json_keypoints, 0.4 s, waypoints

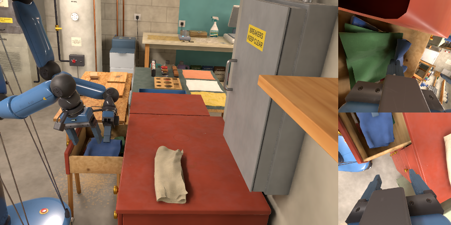R 442 -305 997, 25 20 -95, 96 -20 21, 79. L 476 -61 859, 0 -73 -68, -1 -68 73, 3. Base. Camera 642 -1262 1530, 8 91 -40, 100 -6 6
{"right": {"points": [412.4, -329.0, 1110.6, 394.4, -295.6, 986.4, 489.5, -315.0, 1007.1]}, "left": {"points": [476.8, 26.9, 940.8, 476.1, -68.7, 867.4, 476.3, -52.9, 850.5]}, "base": [0.0, 0.0, 0.000]}

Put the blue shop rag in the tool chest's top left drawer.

{"right": {"points": [412.4, -328.9, 1110.6, 394.5, -295.5, 986.5, 489.6, -314.9, 1007.1]}, "left": {"points": [476.9, 26.7, 940.6, 476.2, -74.1, 872.7, 476.4, -48.0, 844.8]}, "base": [-0.1, 0.1, 0.000]}
